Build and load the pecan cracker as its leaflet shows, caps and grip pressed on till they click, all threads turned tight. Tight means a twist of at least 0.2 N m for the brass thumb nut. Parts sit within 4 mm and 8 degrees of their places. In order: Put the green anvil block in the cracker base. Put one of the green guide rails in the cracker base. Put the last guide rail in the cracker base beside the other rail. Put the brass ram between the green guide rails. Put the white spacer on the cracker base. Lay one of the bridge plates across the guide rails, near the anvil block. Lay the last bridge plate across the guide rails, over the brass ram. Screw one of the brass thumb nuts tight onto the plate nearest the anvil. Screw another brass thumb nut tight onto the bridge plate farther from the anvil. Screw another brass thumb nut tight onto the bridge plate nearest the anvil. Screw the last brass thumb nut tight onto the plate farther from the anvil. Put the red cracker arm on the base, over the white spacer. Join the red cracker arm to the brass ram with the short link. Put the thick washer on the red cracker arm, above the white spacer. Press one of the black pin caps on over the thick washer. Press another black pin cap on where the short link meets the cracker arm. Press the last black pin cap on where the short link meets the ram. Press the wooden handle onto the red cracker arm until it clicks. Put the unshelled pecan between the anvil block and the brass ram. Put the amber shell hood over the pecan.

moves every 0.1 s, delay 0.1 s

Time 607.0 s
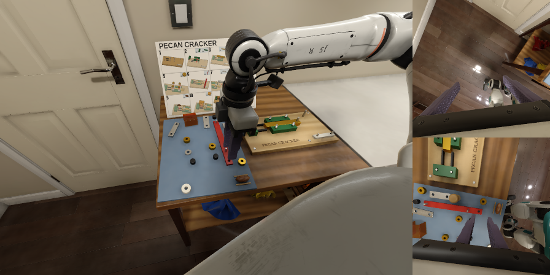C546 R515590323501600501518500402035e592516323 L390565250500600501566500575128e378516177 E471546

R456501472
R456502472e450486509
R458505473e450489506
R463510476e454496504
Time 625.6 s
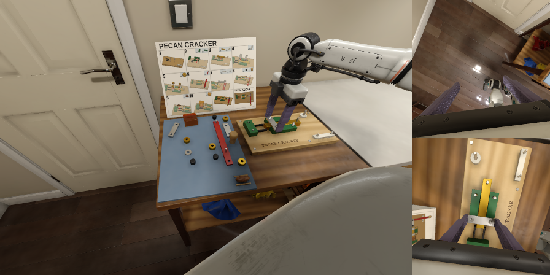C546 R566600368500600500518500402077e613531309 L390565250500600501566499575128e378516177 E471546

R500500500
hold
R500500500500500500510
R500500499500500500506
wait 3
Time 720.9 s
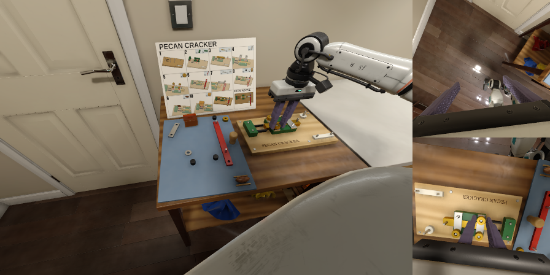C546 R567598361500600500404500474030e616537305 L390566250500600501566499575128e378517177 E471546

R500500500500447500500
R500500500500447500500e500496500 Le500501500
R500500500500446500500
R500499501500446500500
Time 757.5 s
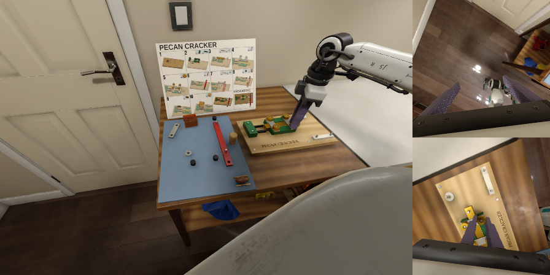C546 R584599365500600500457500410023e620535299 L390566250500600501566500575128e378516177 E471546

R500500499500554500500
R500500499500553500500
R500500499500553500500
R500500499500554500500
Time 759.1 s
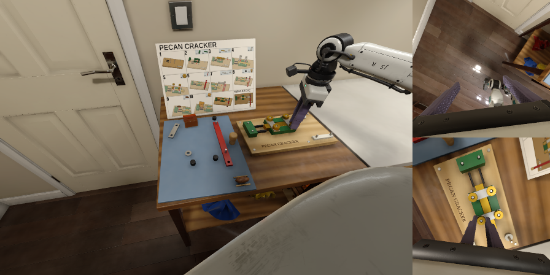C546 R584599365500600500531500595031e621535299 L390566250500600501566500575128e378516177 E471546

R501500500500498500500
R501500500500486500500
R500500500500472500500
R500500500500459500500
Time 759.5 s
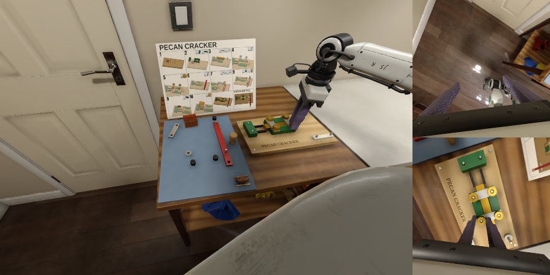C546 R584599364500600500523500597029e621535299 L390566250500600501566500575128e378516177 E471546

R500500500500450500500
R500500500500447500500
R500500500500447500500
R500500500500447500500
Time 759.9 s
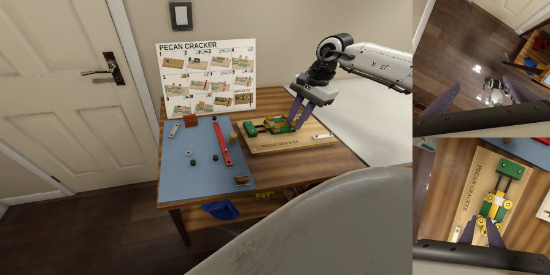C546 R584599364500600500453500588029e621535299 L390566250500600501566500575128e378516177 E471546

R500500500500446500500
R500500500500446500500
R500500500500447500500
R500500500500447500500
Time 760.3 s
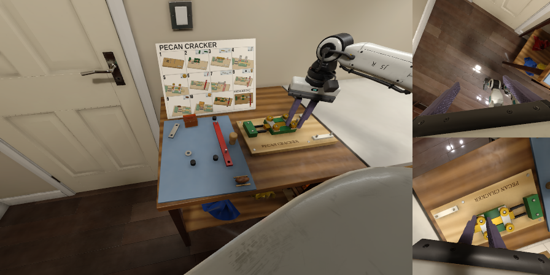C546 R584599364500600500403500525029e621535299 L390566250500600501566500575128e378516177 E471546

R500500500500446500500
R500500500500446500500
R500500500500446500500
R500500500500446500500
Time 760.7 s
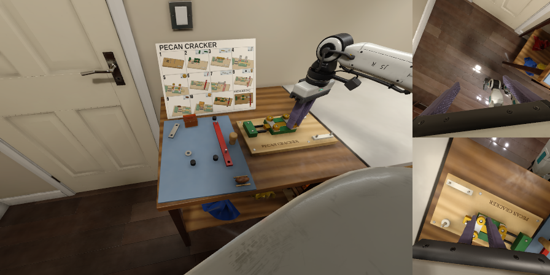C546 R584599364500600500416500446029e621535299 L390566250500600501566500575128e378516177 E471546

R500500500500447500500
R500500500500447500500
R500500500500446500500
R500500500500446500500
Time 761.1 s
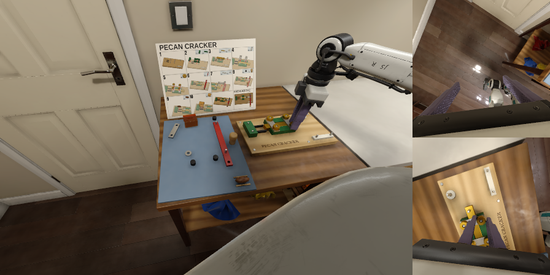C546 R584599364500600500483500401029e621535299 L390566250500600501566500575128e378516177 E471546

R500500500500447500500
R500500500500447500500
R500500500500446500500
R500500500500446500500
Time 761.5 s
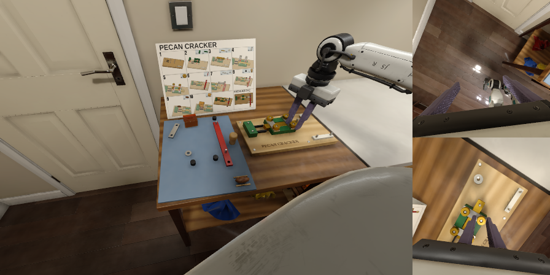C546 R584599365500600501561501421029e621534298 L390566250500600501566500575128e378516177 E471546

R500500500500448499500
R500500500500456499500
R500500500500466500500
R500500500500481500500
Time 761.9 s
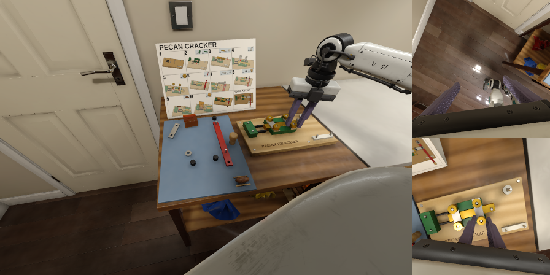C546 R584599365500600500599500486029e621535299 L390566250500600501566500575128e378516177 E471546

hold
hold
R500500500500500500480
hold
hold
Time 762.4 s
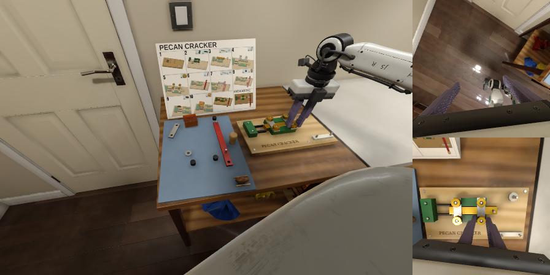C546 R584599364500600500600500503029e621535299 L390566250500600501566500575128e378516177 E471546

hold
hold
hold
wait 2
R500500500500514500500
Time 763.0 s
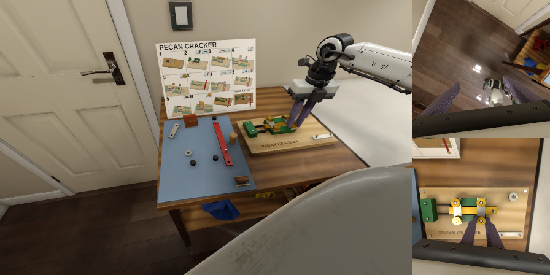C546 R584599364500600500600500503024e621535299 L390566250500600501566500575128e378516177 E471546

R500500500500529500500
R500500500500541500500
R500500500500550500500
R500500500500553500500
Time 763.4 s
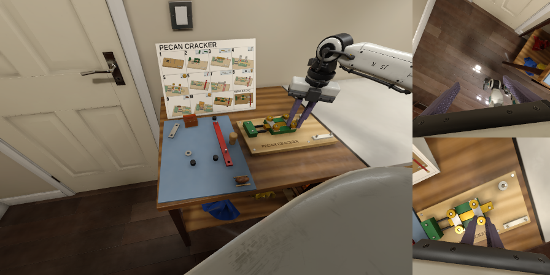C546 R584599364500600500589500455024e621535299 L390566250500600501566500575128e378516177 E471546

R500500500500553500500
R500500500500554500500
R500500500500554500500
R500500500500553500500
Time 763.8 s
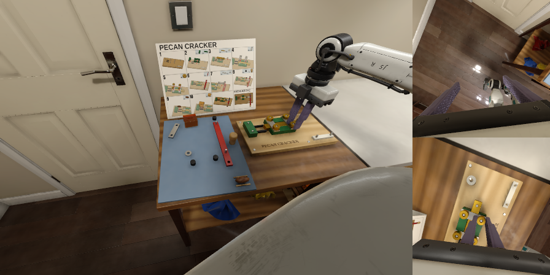C546 R584599365500600500527500404024e621535299 L390566250500600501566500575128e378516177 E471546

R500500500500553500500
R500500500500554500500
R500500500500554500500
R500500500500554500500
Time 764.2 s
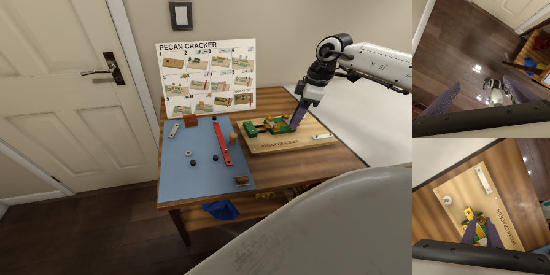C546 R584599365500600500448500415024e620535299 L390566250500600501566500575128e378516177 E471546

R500500499500554500500
R500500499500553500500
R500500499500553500500
R500500499500554500500
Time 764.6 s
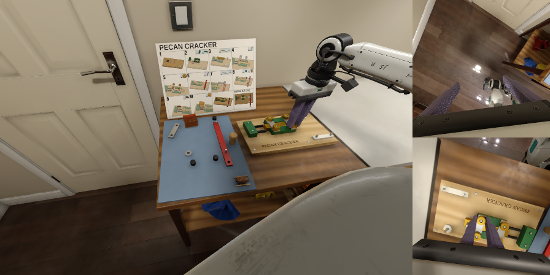C546 R584600365500600500402500481024e621535299 L390566250500600501566500575128e378516177 E471546

R500500499500554500500
R500499499500554500500
R500499499500553500500
R499499499500553500500
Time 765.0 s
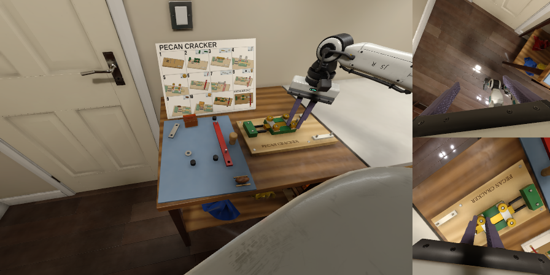C546 R584600364500600500420500560024e621535299 L390566250500600501566500575128e378516177 E471546

R500500500500554500500
R500500500500555500500
R500500500500554500500
R500500500500545500500
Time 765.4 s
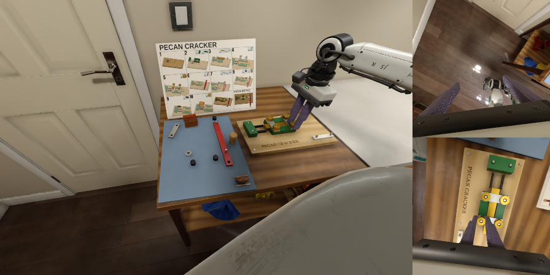C546 R584599365500600500489500599024e621535299 L390566250500600501566500575128e378516177 E471546

R501500500500534500500
R501500499500520500500
R500500499
hold
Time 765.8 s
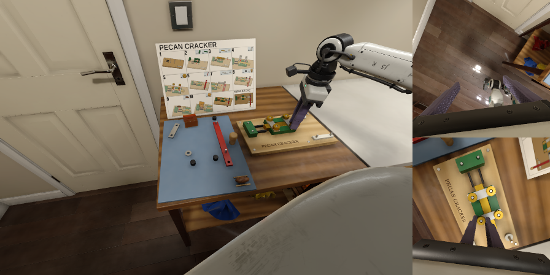C546 R584599365500600501531499595024e621534298 L390566250500600501566500575128e378516177 E471546

hold
R500500500499500500510
R500500500499500500506
hold
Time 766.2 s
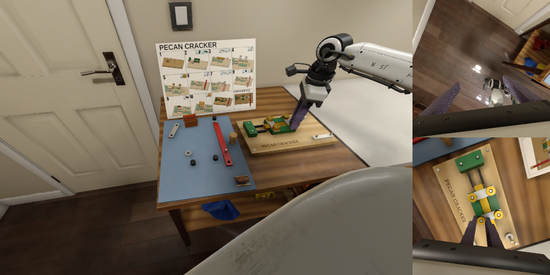C546 R584599365500600500531500595024e621535299 L390566250500600501566500575128e378516177 E471546

hold
hold
hold
R500497500
R500493500
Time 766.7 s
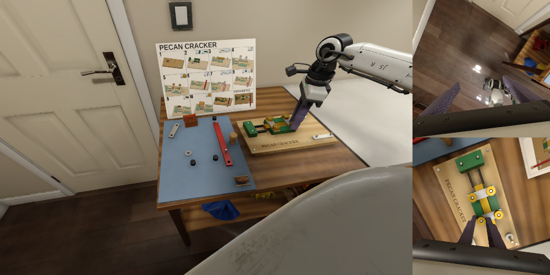C546 R584600364500600500531500595030e621535299 L390566250500600501566500575128e378516177 E471546

R499489500500497500500
R498488500500492500500
R495489500500484500500
R491491499500475500500
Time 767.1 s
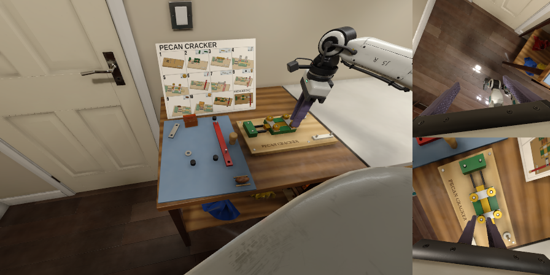C546 R584595364500600500526500597030e620536299 L390566250500600501566500575128e378516177 E471546

R488493498500467500503
R486494499500461500500
R483495499500459500500
R481497499500459500500
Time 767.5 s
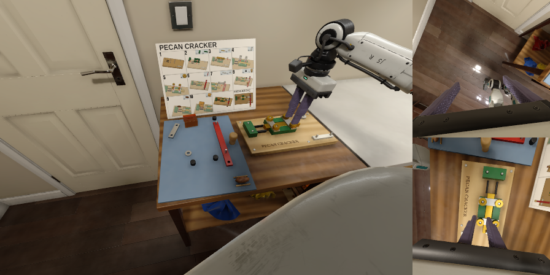C546 R579592364500600500477500597030e618540302 L390566250500600501566500575128e378516177 E471546

R480498498500458500500e492510509
R480498498500458500500e491508510
R480498498500459500500
R479500498500459500500
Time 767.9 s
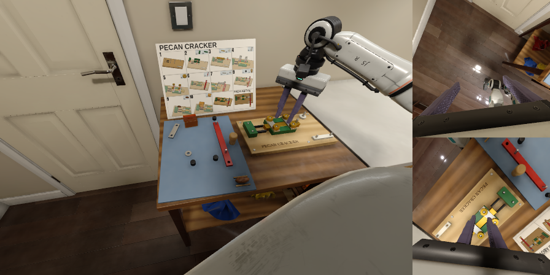C546 R567590361500600500423500564033e611544304 L387566246500600501565500576128e375516174 E471546

R479500499500458500500e490505510
R479500499500458500500e490502510
R479500498500459500500e491499509
R479501498500459500500e491499509
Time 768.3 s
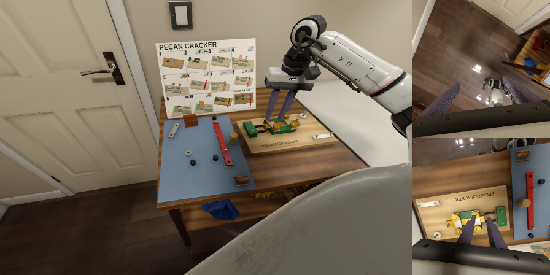C546 R561590363500600500400500504033e610548311 L390566250500600501566500575128e378516177 E471546

R479500498500459501500e492498508
R479500498499458501500e490500509
R480500499500458500500e490497509
R480500499500459500500e488498510
